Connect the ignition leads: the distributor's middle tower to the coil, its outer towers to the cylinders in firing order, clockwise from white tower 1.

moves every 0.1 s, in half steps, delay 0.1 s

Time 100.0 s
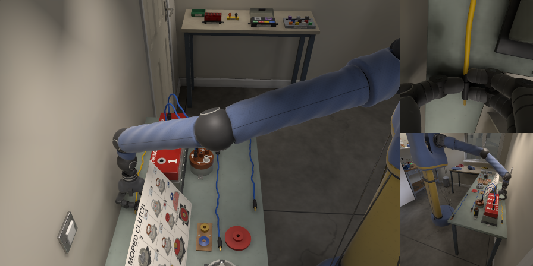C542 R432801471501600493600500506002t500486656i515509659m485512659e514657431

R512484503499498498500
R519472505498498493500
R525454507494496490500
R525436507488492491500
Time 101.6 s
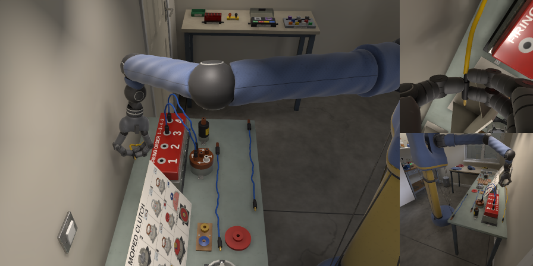C542 R435734487484597480593522531002t500486656i515510659m485512660e512615423

R510396494512518507500
R511396489511516507500e526448443
R514398485511516507500e527450445
R515400483511518507500
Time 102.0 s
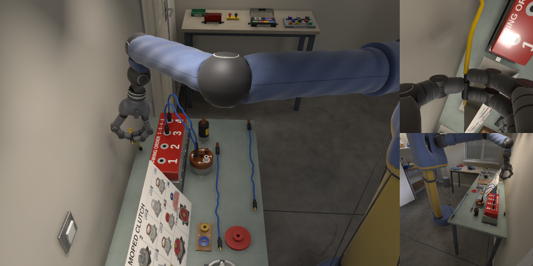C542 R437711485476597490595525520002t500486656i515510659m485512660e519601407

R516400479512518509500
R516400477512516509500e543438441
R515400475510516511500e547426448
R516398477511516513500e550442443
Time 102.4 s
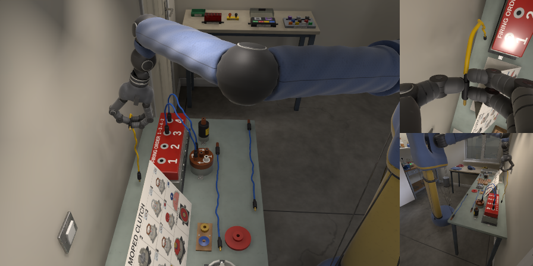C542 R440690480468595501594532510002t500486656i515510660m485512660e530586392

R516402477511516513500e550468437
R514400477511516513500
R514402479511516513500
R513404481510514515500
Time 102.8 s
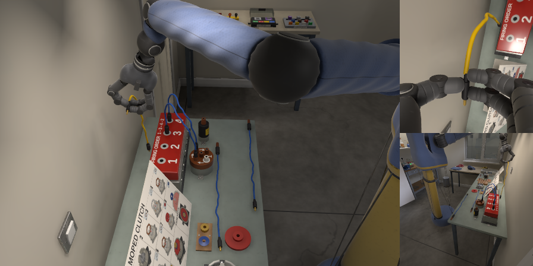C542 R442668476459590512591541501002t500486656i515510660m485512660e542578378

R512414485510512515500
R509430488508510510500
R506450491504508507500
R505468497505506505500
